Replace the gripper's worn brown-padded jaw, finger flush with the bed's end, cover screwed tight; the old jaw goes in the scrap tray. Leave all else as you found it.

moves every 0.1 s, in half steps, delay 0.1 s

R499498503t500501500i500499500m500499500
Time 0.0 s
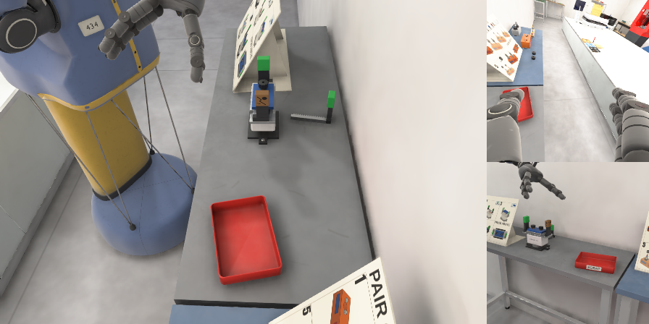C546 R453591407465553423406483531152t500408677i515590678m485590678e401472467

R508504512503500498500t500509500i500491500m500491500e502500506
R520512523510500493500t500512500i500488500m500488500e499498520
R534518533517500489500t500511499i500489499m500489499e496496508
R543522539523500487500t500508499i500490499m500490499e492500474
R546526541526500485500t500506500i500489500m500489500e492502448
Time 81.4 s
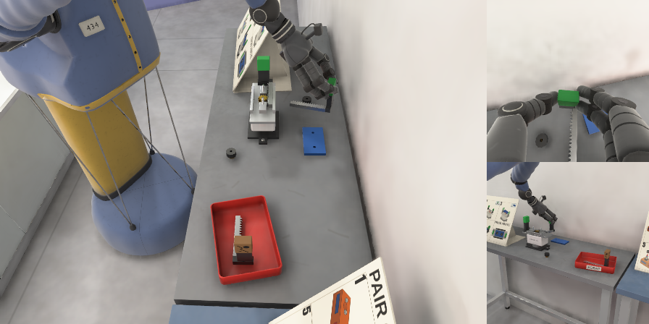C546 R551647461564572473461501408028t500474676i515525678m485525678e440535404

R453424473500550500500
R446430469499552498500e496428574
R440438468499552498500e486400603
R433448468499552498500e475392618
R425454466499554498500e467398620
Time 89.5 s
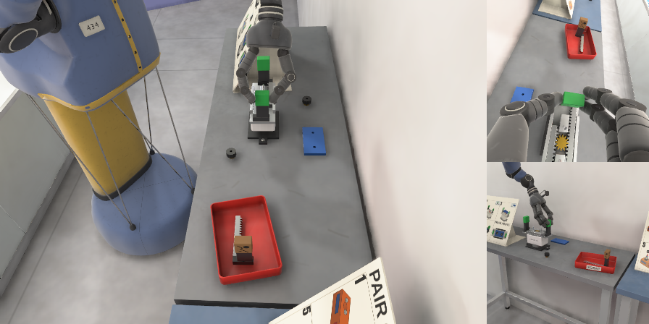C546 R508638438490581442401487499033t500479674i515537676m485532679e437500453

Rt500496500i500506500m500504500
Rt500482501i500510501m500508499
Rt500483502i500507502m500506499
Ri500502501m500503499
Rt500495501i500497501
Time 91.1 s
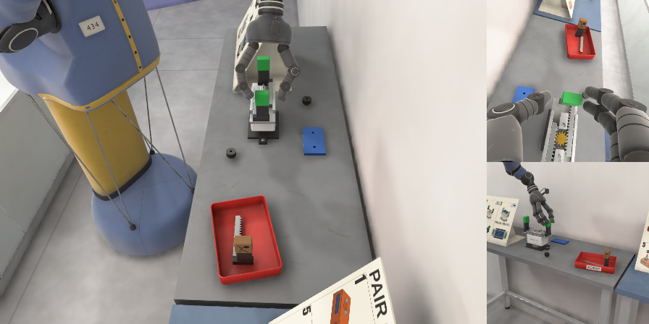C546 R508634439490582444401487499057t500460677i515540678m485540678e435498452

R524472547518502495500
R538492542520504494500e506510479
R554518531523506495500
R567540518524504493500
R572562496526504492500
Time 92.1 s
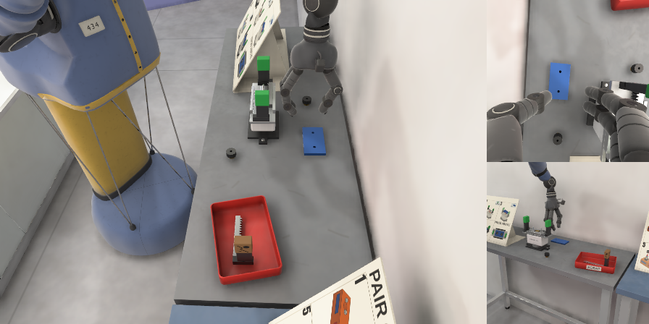C546 R537654442496599486400496504057t500460677i515540678m485540678e443519426

R515550476519504492500e495554434
R505534489513502494500e497542452
R500518500
hold
R499498503500500500500
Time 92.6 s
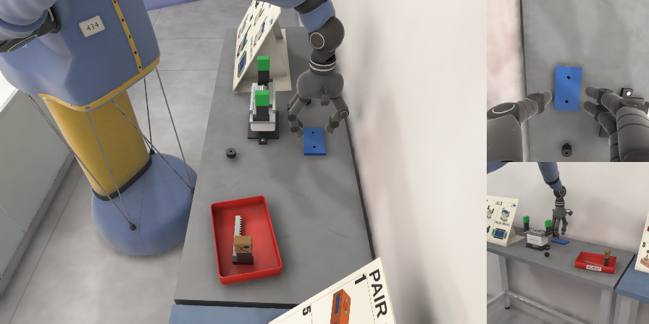C546 R540665437500600500400500506057t500460677i515540678m485540678e442531410

hold
hold
hold
hold
R501514502t500505500i500495500m500495500
R503528501e512538482
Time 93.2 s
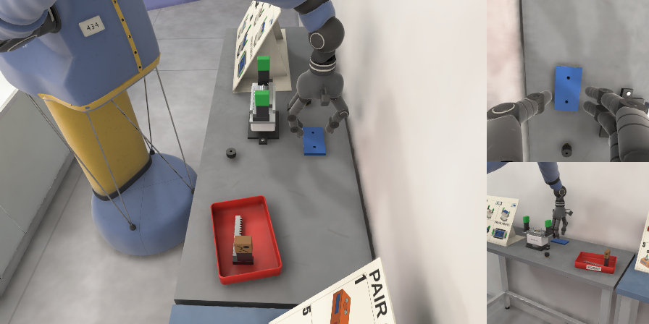C546 R541665437500600500400500506057t500460677i515539678m485540678e442531410

R501534502i500495500m500495500e513552472
R500530500t500503499m500497499
R498516501500500500500t500511497i500492498m500492498
Rt500501500i500499500m500499500
Rt500497501
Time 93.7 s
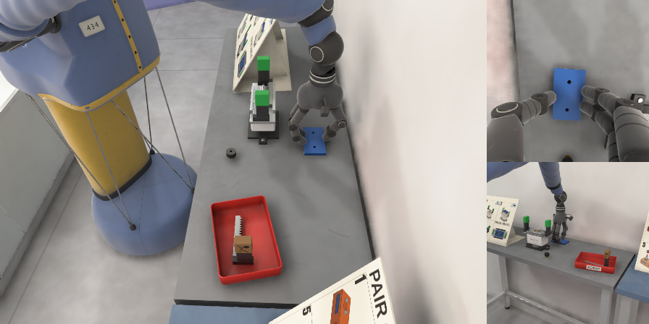C546 R541672437500600500400500506043t500467676i515533678m485533677e444539406

hold
Rt500498501m500502501
Rm500502501
Rt500505500i500496500m500496500
Rm500495500
Rt500506500m500494500
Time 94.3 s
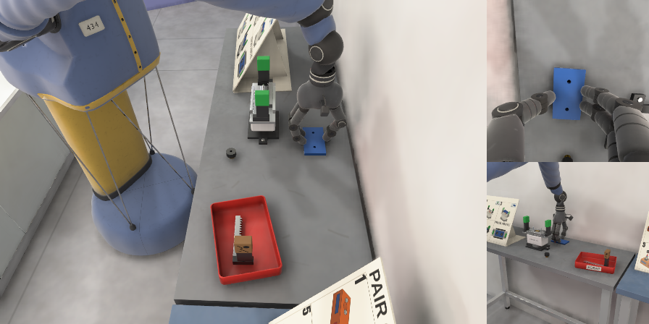C546 R541672437500600500400500506043t500467677i515532678m485533678e444539406

Rt500505500i500496500m500494500
Rt500505500i500501500m500494500
Rt500505500m500494500
Rt500505500i500501500m500499499
Rt500503499i500497500m500496499
Rt500509497i500493499m500491498
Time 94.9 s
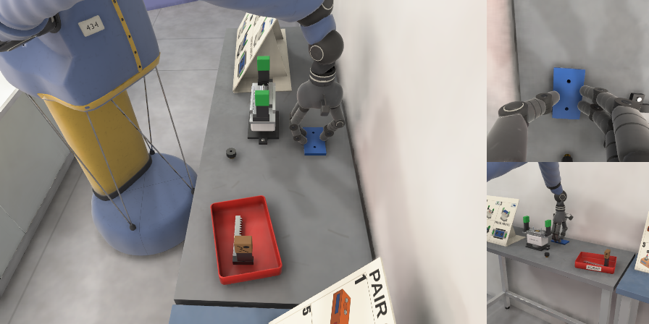C546 R541672437500600500400500506034t500474677i515531678m485530679e444538406

Rt500514494i500488497m500486496
Rt500516494i500487497m500485496
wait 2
R499500503
hold
R499498503
R499496503
R499490503
R499486503
R499482503
R499480503
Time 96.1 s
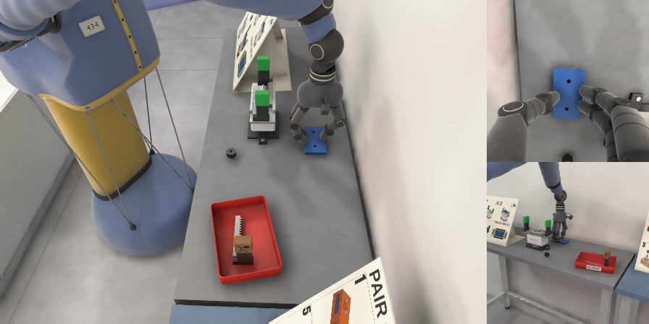C546 R541671437500600500400500506033t500474677i515530679m485530679e444538406

R499484503
hold
hold
hold
hold
R492480513
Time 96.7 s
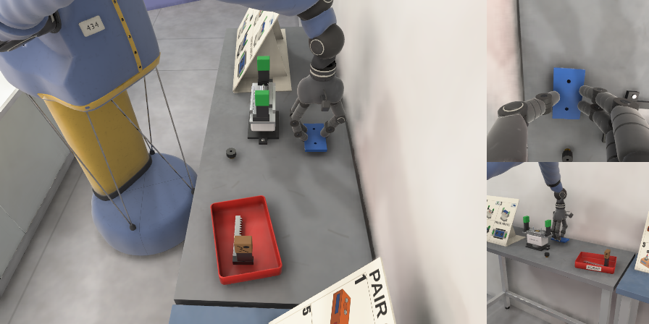C546 R541668437500600500400500506033t500474677i515530679m485530679e443536407

R482460524
R469440537
R460426548
R451418556
R440414559e458444506
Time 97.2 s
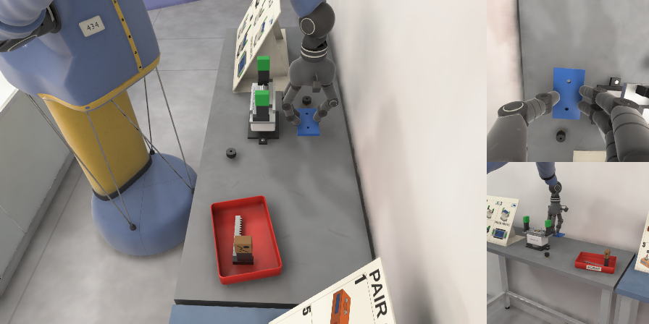C546 R536659443500600500400500506033t500474677i515530679m485530679e438528407

R427418553e451444499
R418426547e446450490
R418450532e449466481
R425474516e456482474
R445498508e475498476
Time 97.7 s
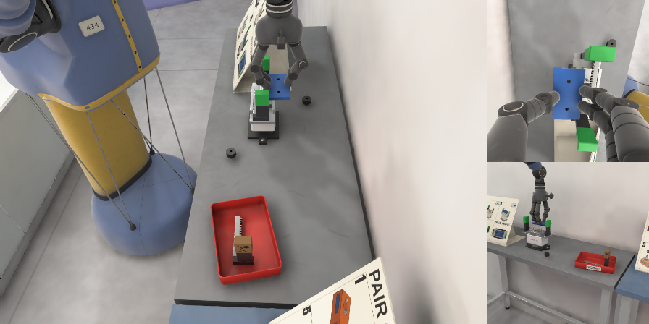C546 R515638456501600500400501506033t500474677i515530679m485530679e423514404

R467512505
R488510503
hold
R498498504
hold
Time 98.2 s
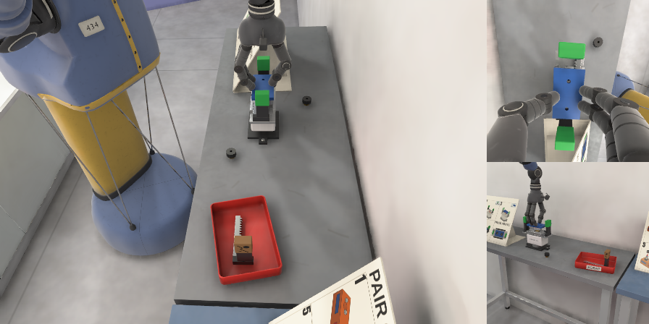C546 R507639457500600500400500506033t500474677i515530679m485530679e419513401

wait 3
R499498503
hold
R499498503
hold
hold
R499498503
R501502502
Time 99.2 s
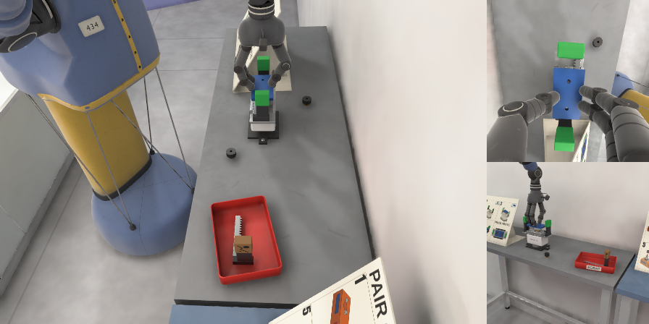C546 R507639457500600500400500506033t500474677i515530679m485530679e419514401

R501504502
R499506503
R498508504499500498500
R499508503
R499506503
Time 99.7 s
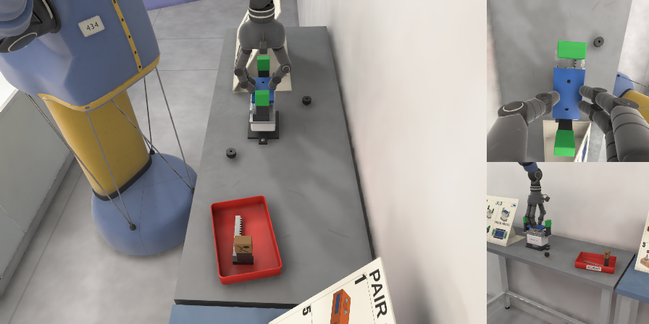C546 R507641457500600500400500506033t500474677i515530679m485530679e420515400

R499508503
R499508503
R499508503
R499508503
R499508503
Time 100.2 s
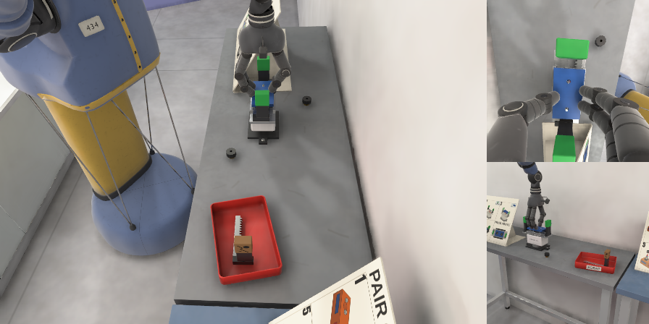C546 R507644457500600500400500506033t500474677i515530679m485530679e421516399

R499508503
hold
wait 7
Rt500514494i500489496m500487496
R499496503t500506497i500494498m500493498
Rt500496499i500500499m500500499
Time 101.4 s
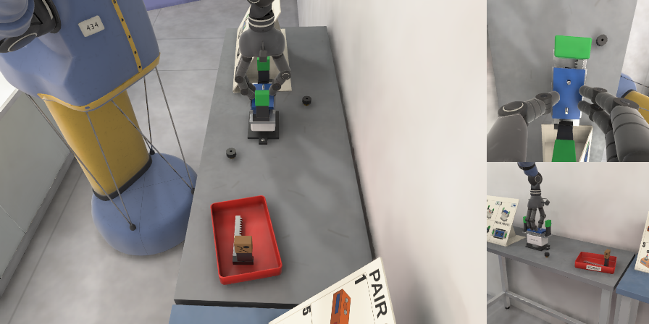C546 R507646457500600500400500506033t500474677i515530679m485530679e422518399

Rt500492501i500503500m500504500
R499494503t500492501i500504500
R499494503
R498484504t500498500m500501500
R489476502
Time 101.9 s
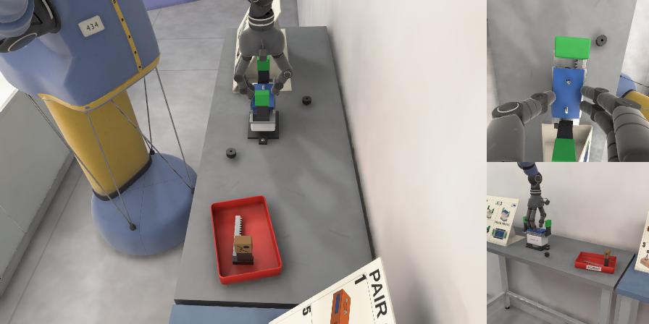C546 R507645457500600500400500506044t500466677i515533678m485533678e421517399

R466474499
R441478494
R416488479
R402502461e426498446
R409520445e427508440
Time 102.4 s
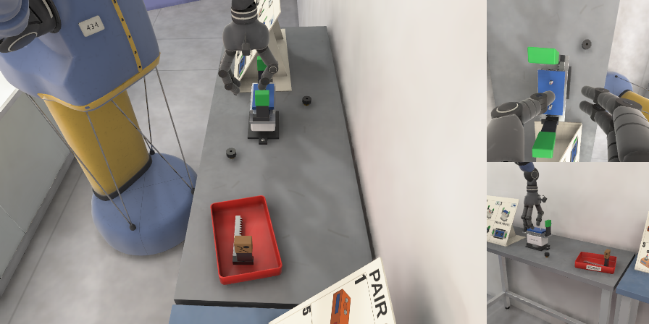C546 R495640454501600500400501506045t500465677i515533678m485533678e411514393

R426536436e439524440
R458554429e462538446
R486564425e482546454
R512566432e503546469
R527560446
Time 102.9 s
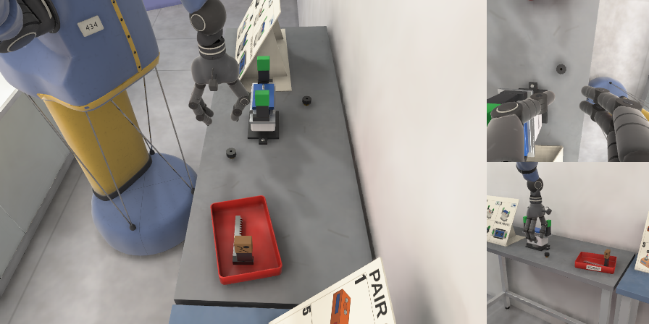C546 R479652435501600500400501506045t500465677i515533678m485533678e396521378

R527548465
R519534482
R508516494
hold
hold
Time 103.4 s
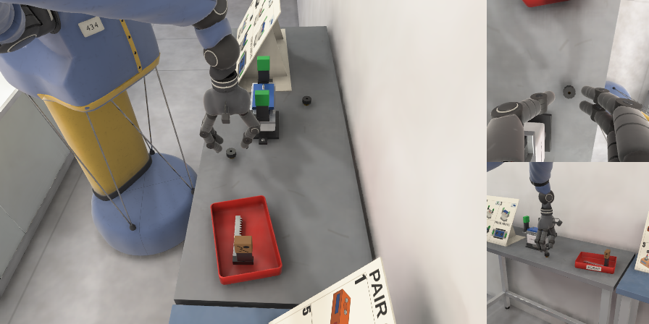C546 R484665426500600500400500506045t500465677i515533678m485533678e401529375

hold
hold
R501514504t500506500i500495500m500494500
R501528504
R499532503t500506500i500495500m500494500
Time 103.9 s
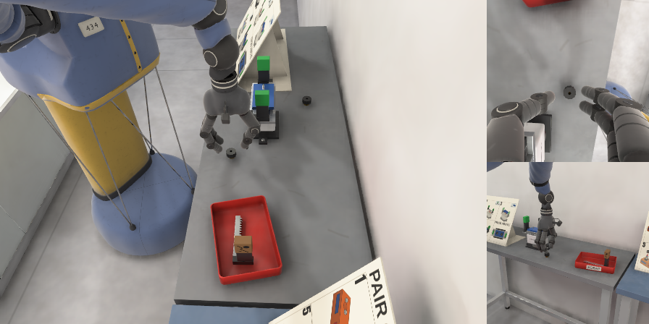C546 R484665426500600500400500506045t500465677i515533678m485533678e401530374

R499526503t500505500i500495500m500495500
R499514503t500501500i500499500m500499500e509508499
Rt500505498i500496499m500496499
R501496504500500500500t500501500i500497500m500499500
Rt500506499i500496499m500495499
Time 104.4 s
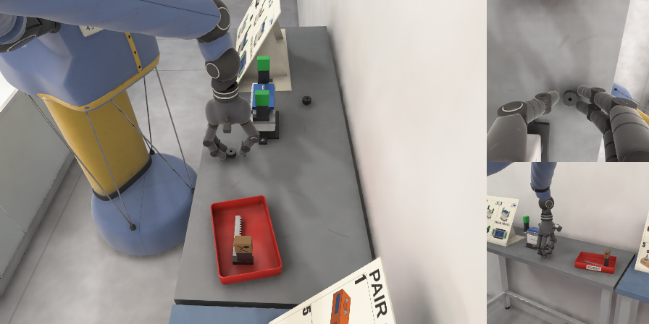C546 R484672426500600500400500507029t500474676i515526678m485525678e404532374

Rt500501500i500498500m500497500
R499498503t500504500i500496500m500495500
Rt500503501i500497501
Rt500503501i500496501m500496501
Rt500498500i500496500m500501500
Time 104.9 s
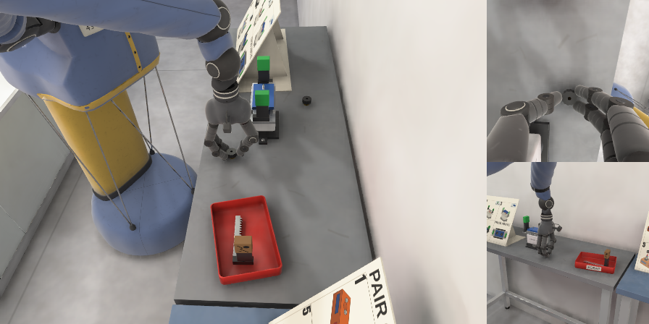C546 R484672426500600500400500507020t500478676i515521678m485520678e404532374

Rt500501499i500499499m500499499
Rt500506498i500497499m500496498
Rt500511497i500495498m500493498
hold
R499494503i500494498m500493498
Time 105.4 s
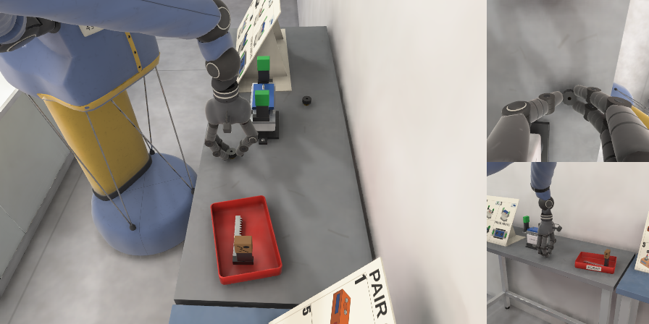C546 R484672426500600500400500507018t500479676i515520678m485519678e404532374

R499490503t500507498
R499482503
R499478503
R499484503
hold
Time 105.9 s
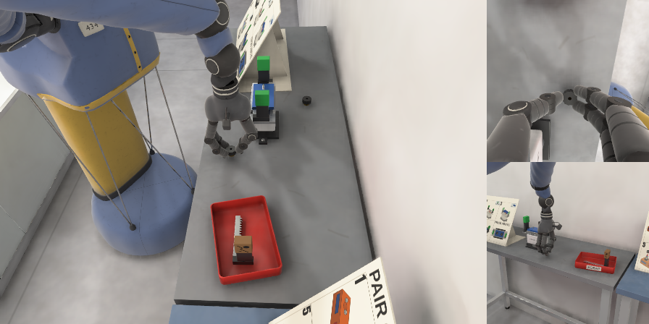C546 R484669426500600500400500507016t500480677i515519678m485519678e403531374

hold
R497478507
R492454513
R483432525
R478420539e474454519
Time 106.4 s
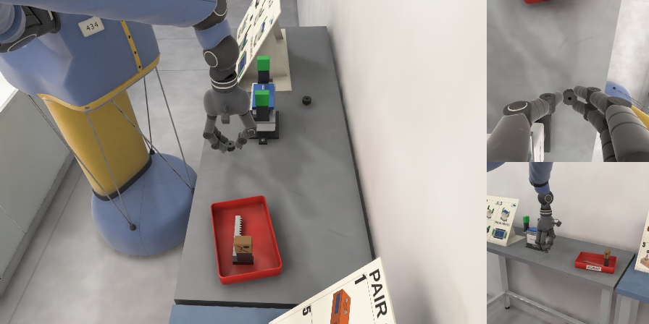C546 R484664427500600500400500507016t500480677i515519678m485519678e401528375

R484412556t500508497m500492497e482448531
R497412564t500509497i500493498m500491497e495452537
R520424566t500510496m500490497e516460542
R544440559t500511496i500492498
R571458549
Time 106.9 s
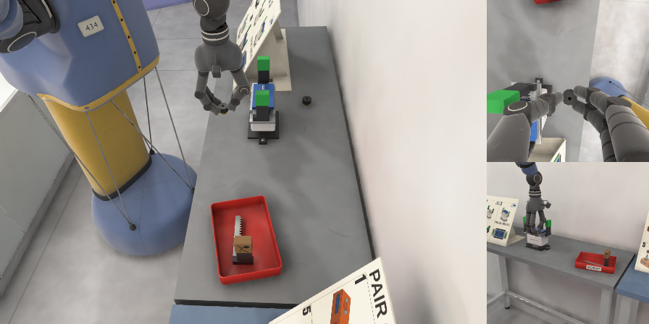C546 R482642441501600500400501506016t500480676i515519678m485519678e398514384

R590472539501502502500i500492497
R589490522e566504545
R575502512
R548510504
R524518501
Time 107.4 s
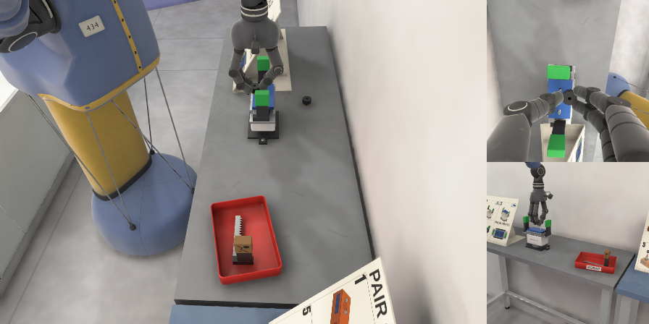C546 R504637450499600500400499507015t500481676i515519678m485519678e414513397

R508512502
hold
R499498503
hold
hold
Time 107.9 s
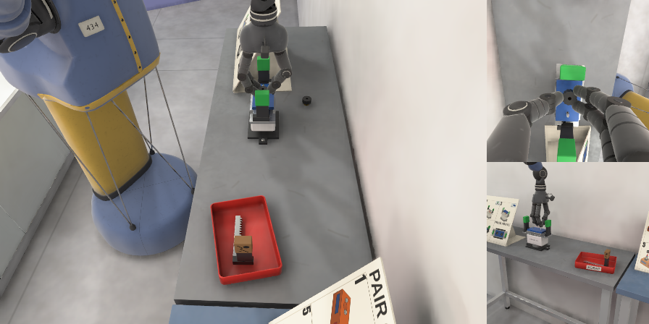C546 R507639449499600500400499507015t500481676i515519678m485519678e417515397

R499500503499498498500
R499504506
R499506506
R499506503
R499506503
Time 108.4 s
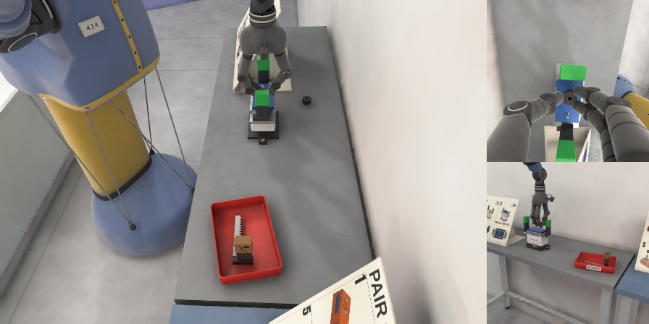C546 R507641450500600500400500506015t500481676i515519678m485519678e417516397

R499506503
R499508503
R499508503
R499504503
R499500503
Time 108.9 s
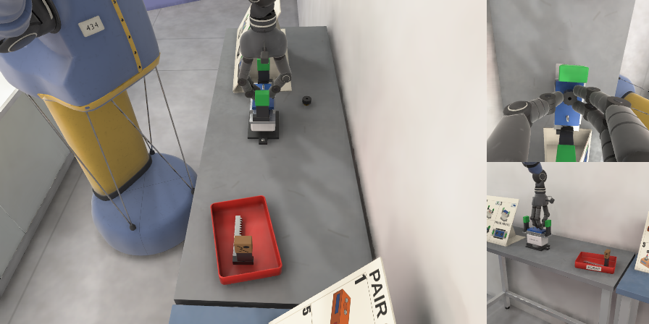C546 R507643450500600500400500506015t500481676i515519678m485519678e418517396

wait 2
R499498503t500505498i500496499m500495498
Rt500499500i500499500m500499500
Rt500499500i500501500m500501500
Rt500498500i500503500m500503500
R503498501t500497500i500504500m500504500
R508498497t500497500i500504500
R519498492m500503500
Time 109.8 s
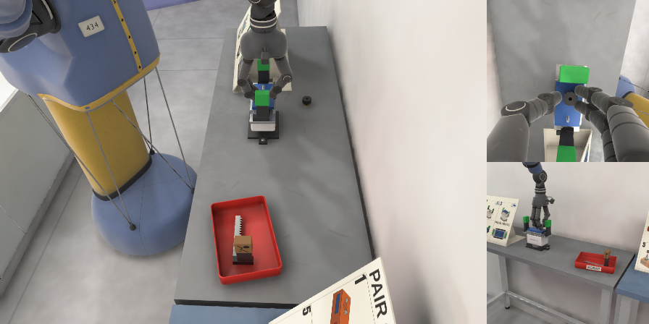C546 R508643449500600500400500506023t500477677i515522678m485523678e418517396

R527498490
R522500507m500496499
R509500528i500496499m500490498
R489500538i500493498m500487497e507494510
R469500537i500488497m500488497
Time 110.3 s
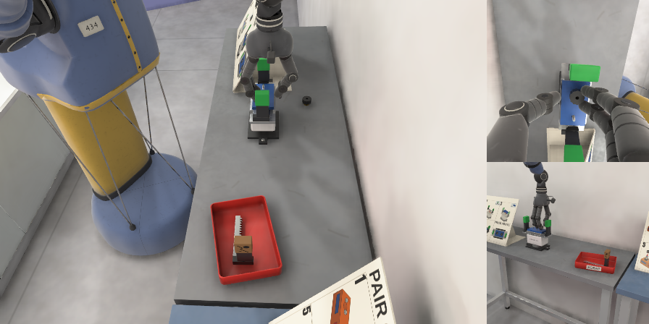C546 R510643451499600500400499507033t500476677i515534680m485528679e421518398

R459498518i500486497m500496500
R461496492i500490498m500501501
R474496472t500499500i500499500m500503501
R488498460i500503501
R507500460t500509498
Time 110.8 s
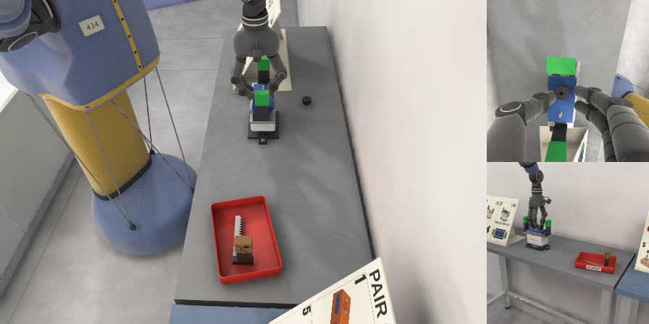C546 R503643451501600500400501506033t500466679i515520677m485523678e416516395

R522500471t500512497
R538498496t500509497
R545498518t500501499i500501500e538504532
R533498536t500498500
R514498543t500497501m500488498
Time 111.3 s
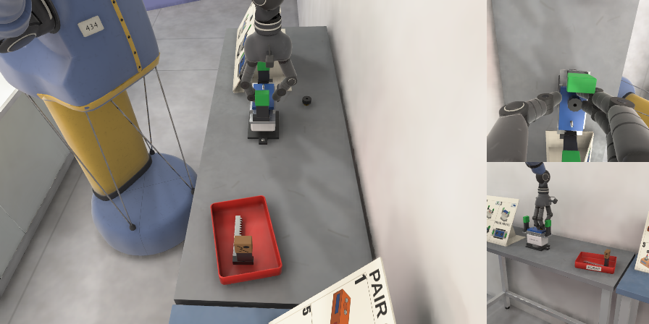C546 R510643447499600500400499506030t500477675i515523678m485537680e419518397

R489500541m500484497
R469500540i500492499m500485496
R459498518i500488498m500495499
R461496492m500501500
R474496472i500499500m500504501
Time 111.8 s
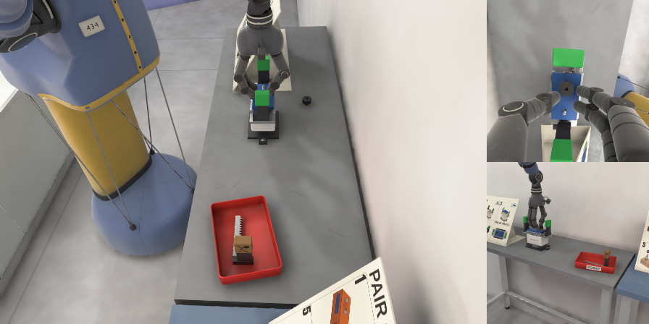C546 R505644454500600499400500506025t500474676i515523678m485521677e419517398

R490498459
R507500460t500509498i500502500e494502492
R523500473t500512498
R539498498t500509498i500501500
R544498516t500501500
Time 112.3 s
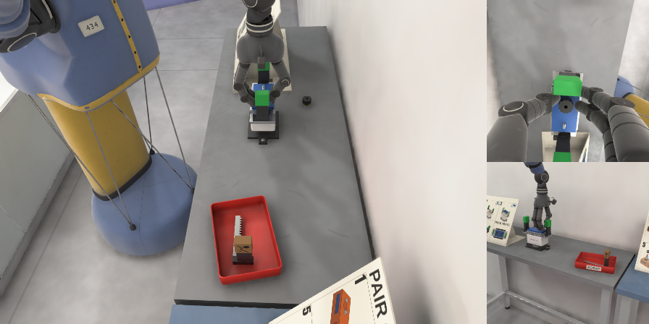C546 R506643445500600500400500506025t500476676i515524678m485524678e415517394

R532498534t500498500
R514500543m500488498
R489500541m500484497
R469500537i500491498m500485497
R461498517i500488497m500496499
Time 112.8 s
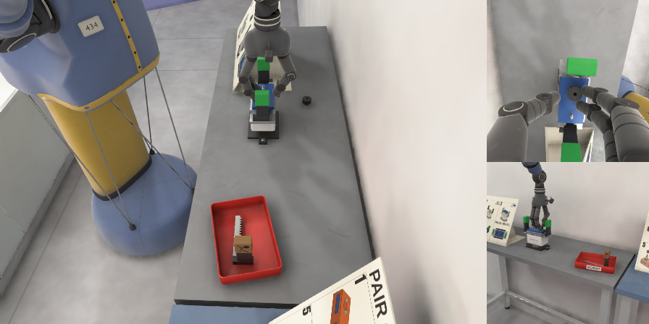C546 R509644453500600500400500506029t500475676i515531679m485523678e421518399

R461496492m500502501e471496478
R474496472i500499500m500504501e471498478
R488498460i500502501
R507500460t500509498
R522500471t500512498
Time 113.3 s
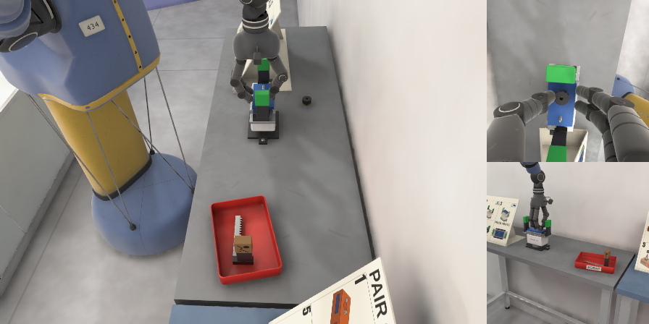C546 R504643448501600500400501506033t500467678i515523678m485523678e415517394

R538498496t500508498
R545498518t500501500
R533498536t500498500
R514500543m500488498
R489500541m500484497e506496508
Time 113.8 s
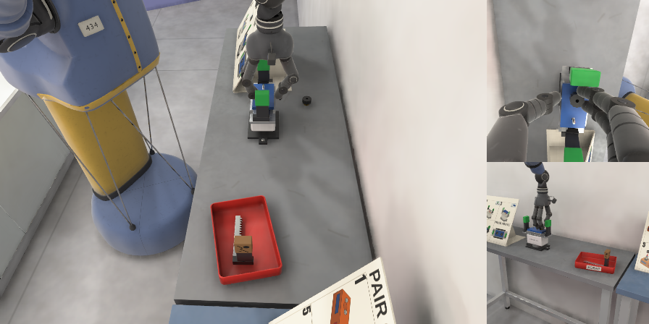C546 R511643449499600500400499506034t500476676i515529679m485535680e421518398

R469500537i500491498m500486497
R461498517i500488497m500496499
R460498490m500502500
R473496470i500499500
R488498460t500503500m500503501
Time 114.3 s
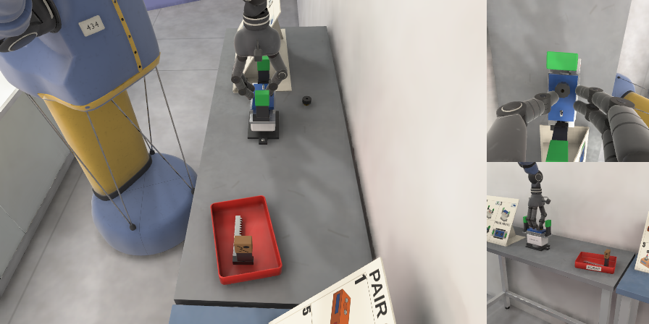C546 R503643453501600500400501506031t500469677i515522677m485522677e418517396

R508500461t500509499i500502501
R523500473t500512498
R537498497t500509498
R545498518t500501500e540504531
R535498534t500498500m500497499
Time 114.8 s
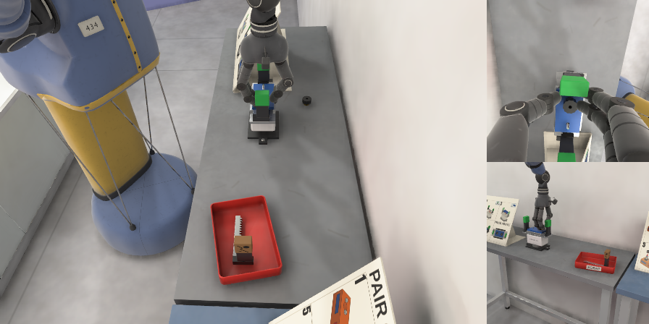C546 R508644446500600500400500506027t500478676i515524678m485531680e417518394

R514500543m500488498
R489500541m500484496
R469500537t500499500i500491498m500485496
R461498517i500488497m500496499
R461496492i500492498m500502501
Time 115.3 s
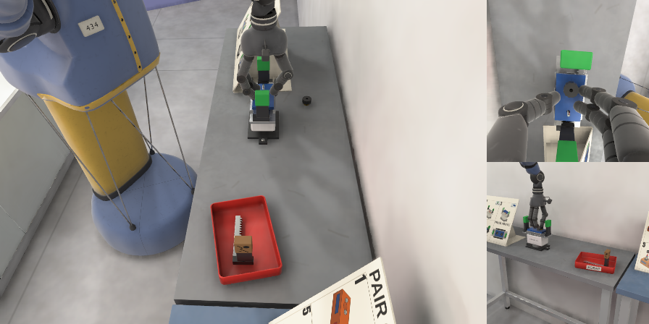C546 R507644454500600499400500506026t500475676i515526679m485520677e421518398

R474496472i500499499
R488498460i500502501m500503501e479502483
R507500460t500509499
R523500473t500512498
R538498496t500509498
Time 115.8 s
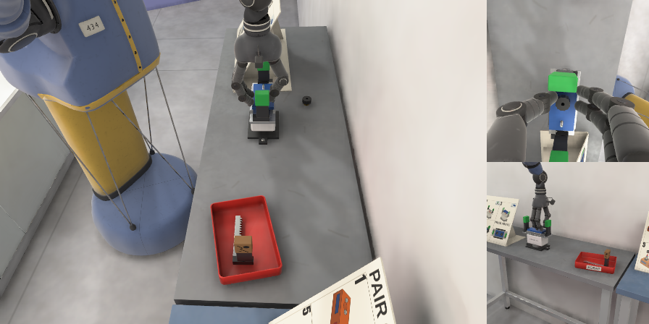C546 R505644446500600500400500506029t500473677i515524678m485524678e415517393

R545498518t500501499
R533498536t500498500
R514500543m500488498
R489500541m500484497
R469498537i500490498m500486497e492496496
